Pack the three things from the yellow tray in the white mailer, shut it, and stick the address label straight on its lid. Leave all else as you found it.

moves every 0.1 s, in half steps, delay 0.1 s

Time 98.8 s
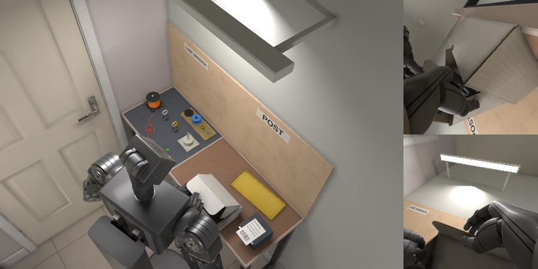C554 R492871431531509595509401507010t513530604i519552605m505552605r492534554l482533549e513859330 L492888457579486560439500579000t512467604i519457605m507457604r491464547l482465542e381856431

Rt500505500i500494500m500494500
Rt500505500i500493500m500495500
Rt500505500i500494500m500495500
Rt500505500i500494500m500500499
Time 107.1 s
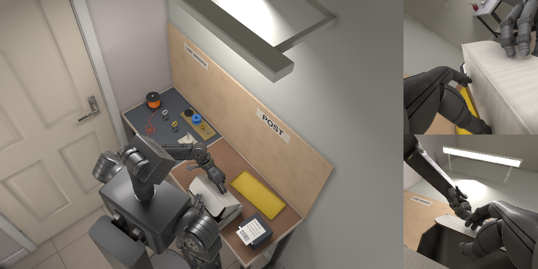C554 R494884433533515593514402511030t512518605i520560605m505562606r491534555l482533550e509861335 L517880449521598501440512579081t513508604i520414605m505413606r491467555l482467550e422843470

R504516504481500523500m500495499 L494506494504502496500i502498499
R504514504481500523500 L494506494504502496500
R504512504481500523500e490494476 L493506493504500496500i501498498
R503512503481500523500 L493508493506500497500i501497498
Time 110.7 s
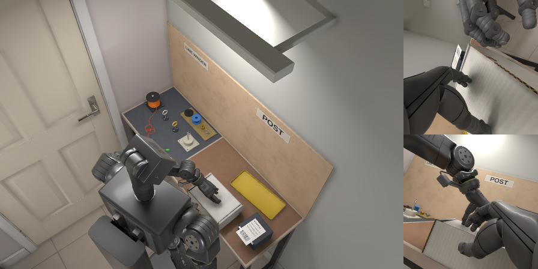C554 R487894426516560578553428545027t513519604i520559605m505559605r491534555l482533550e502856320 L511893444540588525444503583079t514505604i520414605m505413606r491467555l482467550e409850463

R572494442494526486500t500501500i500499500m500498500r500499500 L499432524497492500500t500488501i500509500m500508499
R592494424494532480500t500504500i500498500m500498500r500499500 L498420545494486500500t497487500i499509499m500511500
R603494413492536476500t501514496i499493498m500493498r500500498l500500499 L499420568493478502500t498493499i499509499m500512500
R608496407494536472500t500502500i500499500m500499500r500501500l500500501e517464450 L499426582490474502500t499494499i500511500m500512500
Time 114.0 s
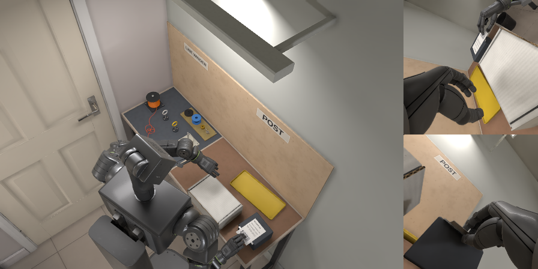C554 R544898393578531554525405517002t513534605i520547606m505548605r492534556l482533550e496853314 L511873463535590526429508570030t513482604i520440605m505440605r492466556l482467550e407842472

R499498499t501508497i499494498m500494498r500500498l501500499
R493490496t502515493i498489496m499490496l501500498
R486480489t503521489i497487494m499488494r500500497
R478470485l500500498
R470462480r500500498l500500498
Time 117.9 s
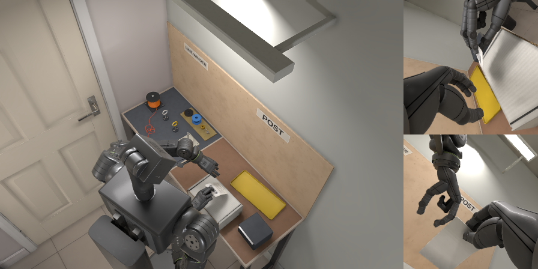C554 R509872438573531561524405520000t514538603i520545605m507545605r491536547l482535543e484860334 L511873463535590526429508570030t513482604i520440605m505440605r492466556l482467550e408842472

R499550499493496493500
R493550493494498494500
R486546486i498489495m502491494
R481542482
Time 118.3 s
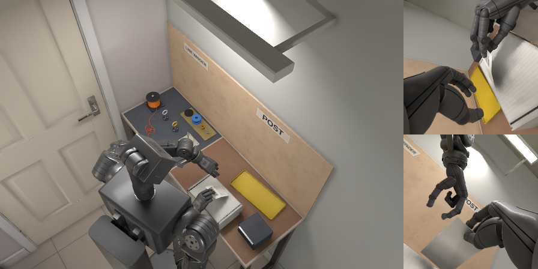C554 R509878438573530561520405523000t512538603i520546605m501544604r491536547l482535543e486861336 L511873463535590525429508570030t513482604i520440605m505440605r492466556l482467550e408842472

R481540482
R481536485t502517492m500489494 L500500494
R486534486 L509508476497500506500
R488530489t501513494i498492497m501491495 L520516453493500510500
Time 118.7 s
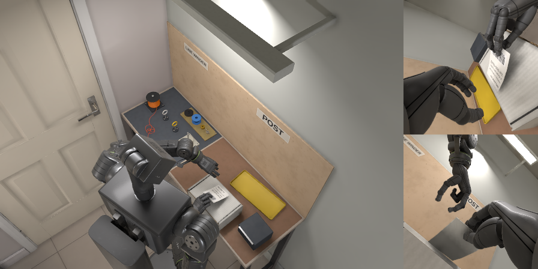C554 R506885435573530561520405524000t512538603i521545605m502545605r491536547l482535543e486862337 L511873463535590526429508569030t513482604i520440605m505440605r492466556l482467550e408842471

R494522492t501505498i499497499m503496498 L534522427489500514500
Rt501500500i500501500m502501500 L539530413488500516500
R500502497t500499500i500501500m500502500 L532542414488500516500e554534460
Rt500498500i500502500m500502500 L519556425488500516500
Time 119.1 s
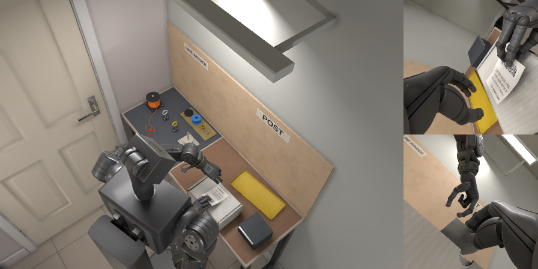C554 R505889434573530561520405524000t513537603i521547606m504546605r491536547l482535543e486862338 L515877452528594520428506569030t513482604i520440605m505440605r492466556l482467550e417846467

R500496500t500497500i500502500m500502500 L503566445488500513500
R500494500t500493501i500506500m500505500r500500501l500500501 L492570462490500510500
R501494501t500487501i500508500m500507500r500498503 L490562479
R501494501t500486501m501506500r500499505l500498504 L490552488
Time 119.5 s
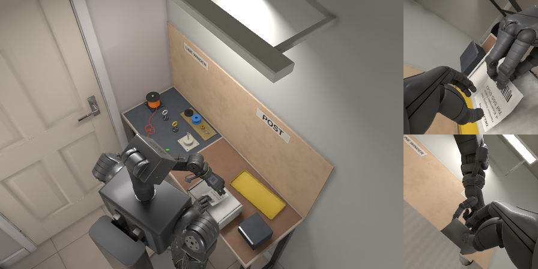C554 R505888435573531561520405524006t513532604i521551606m504550605r491535548l481535543e486862338 L516887444521597515428505569030t513482604i520440605m505440605r492466556l482467550e419850462

R504494501t500488500i499503500m501504500r500499503l501497504e494498497 L494540492
Rt500492500i499501500r500500502l501499504 L496532496
Rr500500502l501500503 L497520497
R497498497t499499500
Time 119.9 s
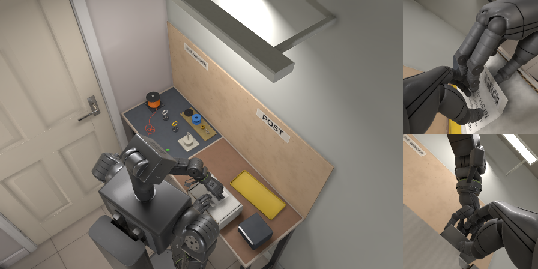C554 R506888435573531561520405524025t513518604i520555606m505555605r491534552l482533547e485862338 L515893443520597514428505569030t512482604i520440605m505440605r492466556l482467550e418851461

R493498493t499501500r500500502 L499514499
R488498489t499504500r500500502l500500501 L500514500t502500501
R483498483t499506500 Lt503500501
R474498478t499508499
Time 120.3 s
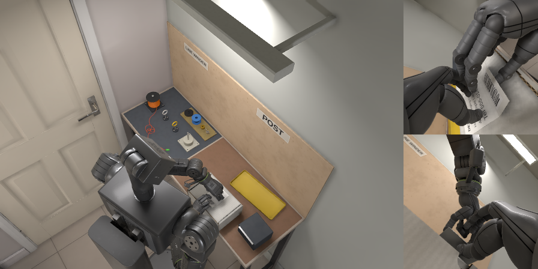C554 R505888434573530561520405524028t513515605i520555606m505555605r491534554l482533549e485861337 L515893442520597514427505569030t511482604i519440605m505440605r492466556l482467550e418851461

R464492468t498510499
R455484454t498508498i500504500m500504500 Lt504500501
R464476430t498503498i500509500m500509500
R491474411499500501500t500490499i500514500m500514500
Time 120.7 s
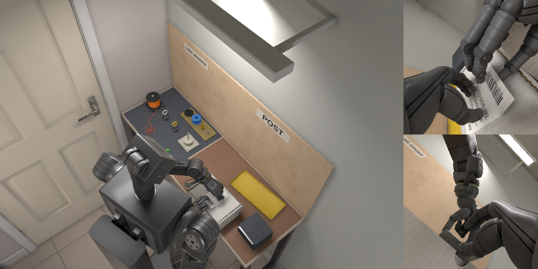C554 R502887431573530561519405524024t512520605i520556606m505556605r491534555l482533550e484861335 L515893443520597515427505569029t512482604i520439605m505440605r492466556l482467550e418851461

R527476402t501487500e525466407 L500514500497500500500
R548474397m500507500e524456399
R558474392e520448398 Lt506501501i501499501
R560474394i500501500e515442403
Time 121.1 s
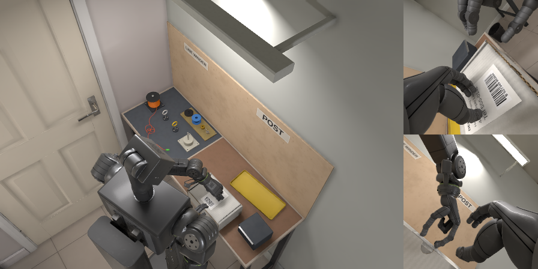C554 R502883417573531561520405525047t512510604i520570606m505570605r491534555l482533550e486856321 L515893442520597514427505569029t510482604i520440605m505440605r492466556l482467550e418851461

R554478405e506444418 Lt506501501
R545482424e507452438 Lt507500500
R530488451e505468460
R516492474
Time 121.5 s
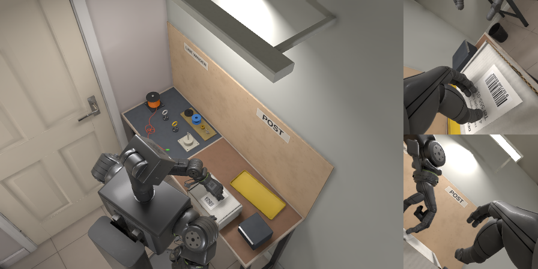C554 R511879400573531561520405525050t513508604i520570606m505571605r491534555l482533550e488846306 L515893442520597514427505569029t511482605i520441606m505440605r492466556l482467550e418851461

Lt508500500i501497500
Lt508500501
hold
Lt508500501i500497500
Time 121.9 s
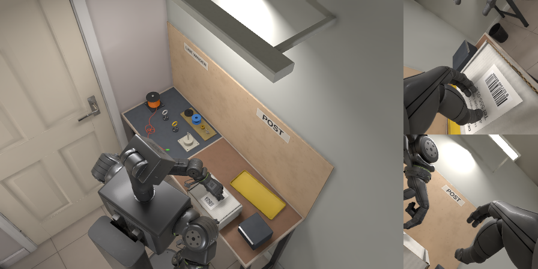C554 R512879398573531561520405524050t513508604i520570606m505571605r491534555l482533550e488845305 L515893442520597514427505569029t511482604i520440605m505440605r492466556l482467550e418851461

Lt509500500
hold
R503502503
R502502504 Lt510500501
Li500499501
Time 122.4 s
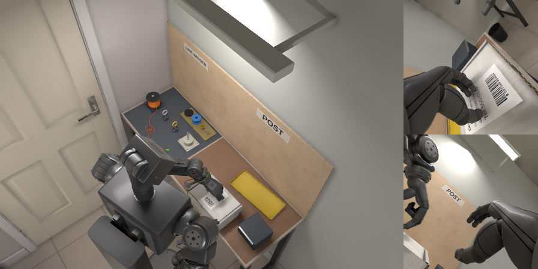C554 R512879398573531561520405524050t513508604i520570606m505571605r491534555l482533550e488845305 L515893442520597514428505569030t511482604i520438605m505440605r492466556l482467550e418851461

hold
R501500501 Li500500501
Lt511500500
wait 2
L497500497503500497500
L491486492506500494500
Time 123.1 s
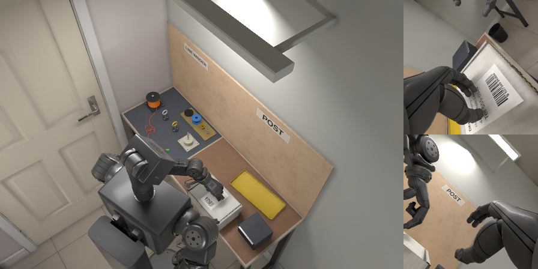C554 R513879399573531561520405524050t513508604i520570606m505571605r491534555l482533550e488845305 L515893442520597514428505569030t512482604i520439606m505440605r492466556l482467550e418851461

L480470481510500487500i499500499
L465462470514500480500
L451480462519500474500t495500500i500501499
L448506459522500474500t492500500
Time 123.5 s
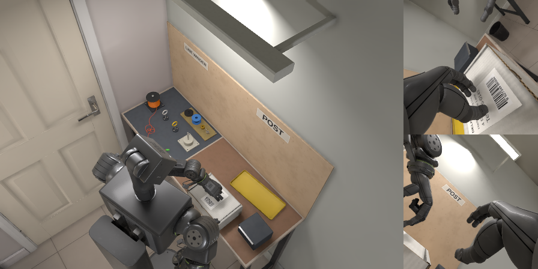C554 R513879399573531561520405524050t513508604i520570606m505571605r491534555l482533550e488845305 L513890440525595518428506569030t522482604i519439605m505440605r492466556l482467550e414852461

L458530466518500478500t492500500
L474536478511500486500
L487530488
L496516496503500497500
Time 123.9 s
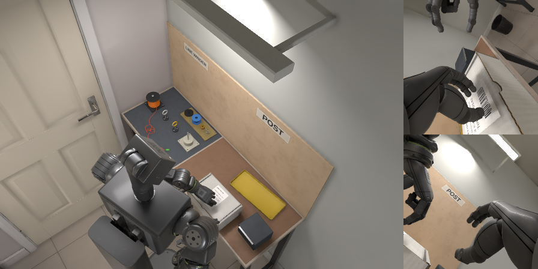C554 R513879399573531561520405524050t513508604i520570606m505571605r491534555l482533550e488845305 L507892435537589528429508570029t513482604i520439605m505440605r492466556l482467550e403854455

L501496501
L510482510
L532470528499500501500
L553466545497500503500
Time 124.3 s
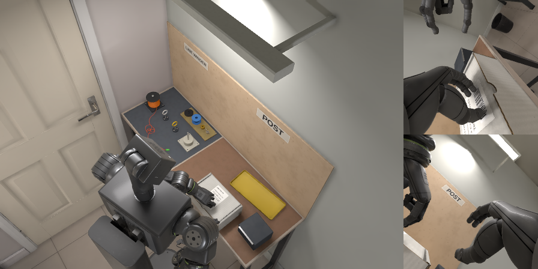C554 R513879399573531561520405524050t513508604i520570606m505571605r491534555l482533550e488845305 L507892435538588528429508570030t513482604i520439605m505440605r492466556l482467550e403854455

L572482560496500504500
L578502563
L562522551497500503500
L539530532
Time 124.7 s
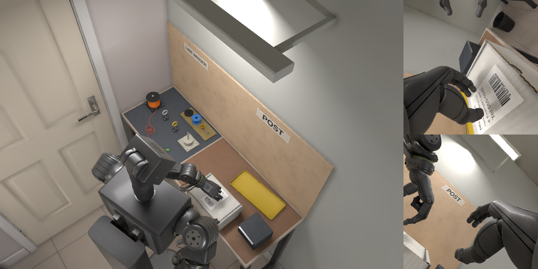C554 R513879399573531561520405524050t513508604i520570606m505571605r491534555l482533550e488845305 L518889444536589527429508570030t513482604i520439605m505440605r492466556l482467550e415851461

L517524514
L504512504
L499488501
L494466506t501504500i500497500m500497500
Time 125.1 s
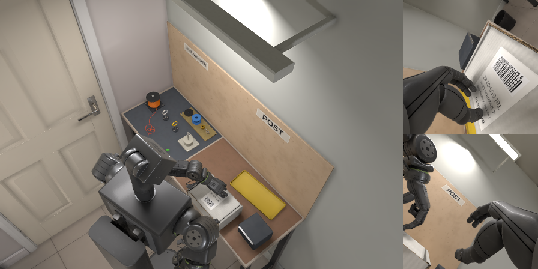C554 R513879398573531561520405524050t513508604i520570606m505571605r491534555l482533550e488845305 L521892447535590526429508570029t512481604i520439605m505440605r492466556l482467550e417851461

L479446519t501511500i500491500m500491500
L458438535t500513500i500488500m500488500
L436444550t500509500
L419454561
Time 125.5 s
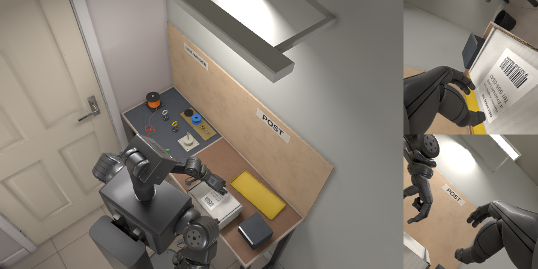C554 R513879399573531561520405524050t513508604i520570606m505571605r491534555l482533550e488845305 L519886449535590526429508570046t513490604i520432605m505432605r492466556l482467550e415849464

L413462569
L410468572e410454533
L411468573e412450529
L415470569
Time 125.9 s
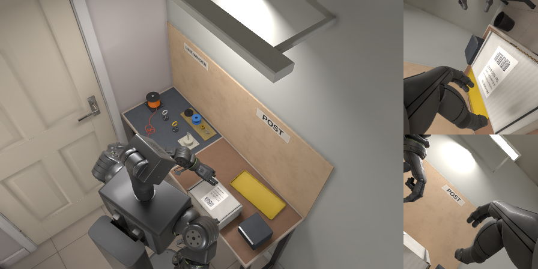C554 R513879399573531561520405524050t513508604i520570606m505571605r491534555l482533550e488845305 L506879459536590526429508570054t513494604i520427605m505427605r492466556l482467550e402843470

L425474558
L442480547
L461488529
hold
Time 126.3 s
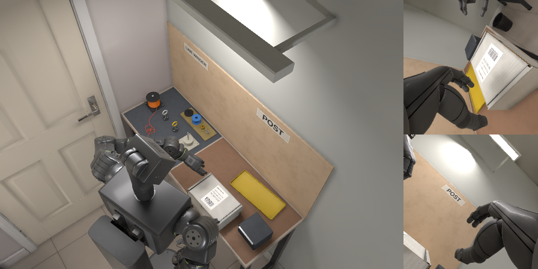C554 R513879399573531561520405524050t513508604i520570606m505571605r491534555l482533550e488845305 L493875470536590526429508570054t513494604i520427605m505427605r492466556l482467550e388834474

hold
hold
hold
hold
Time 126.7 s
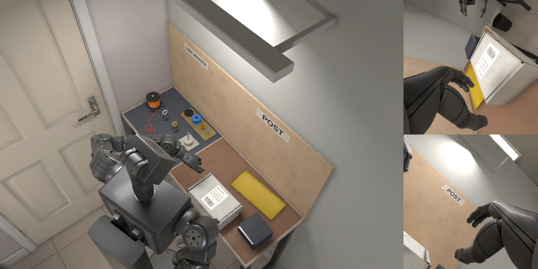C554 R513879399573531561520405524050t513508604i520570606m505571605r491534555l482533550e488845305 L491875471536590526429508570054t513494604i520427605m505427605r492466556l482467550e388833474

hold
hold
hold
L501498499
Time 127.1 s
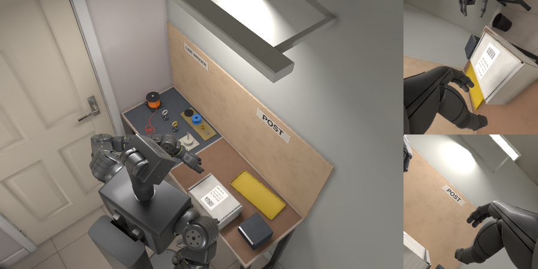C554 R513879399573531561520405524050t513508604i520570606m505571605r491534555l482533550e488845305 L491875471535590526429508570054t513494604i520427605m505427605r492466556l482467550e388833474

hold
hold
hold
hold
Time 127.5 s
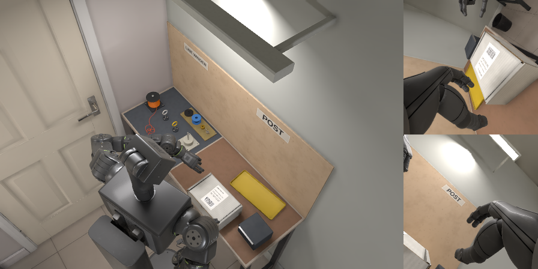C554 R513879399573531561520405524050t513508604i520570606m505571605r491534555l482533550e488845305 L491875471535590526429508570054t513494604i520427605m505427605r492466556l482467550e388833474

done
